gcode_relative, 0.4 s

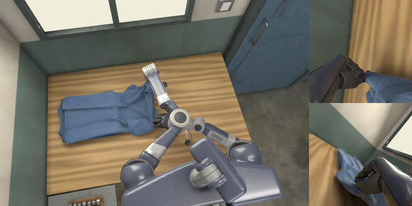R 363 77 98, 21 60 -77, 25 73 64, 1, tips 14 41 124, 22 53 127, 5 60 123, -12 56 120, -27 53 109. L 649 73 105, 0 39 -92, -70 66 28, 0, tips 15 -44 125, 23 -54 127, 6 -46 125, -13 -47 122, -27 -49 110. Base. Camera 0 174 1314, 38 -8 -92, -17 -98 2

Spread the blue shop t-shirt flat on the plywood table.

T1 G91 G1 X-0.6 Y-26.0 Z-24.7 A1.1 B-0.1 C3.4 S0.0
T2 G91 G1 X0.5 Y-27.9 Z-26.6 A6.8 B-0.9 C0.9 S0.0
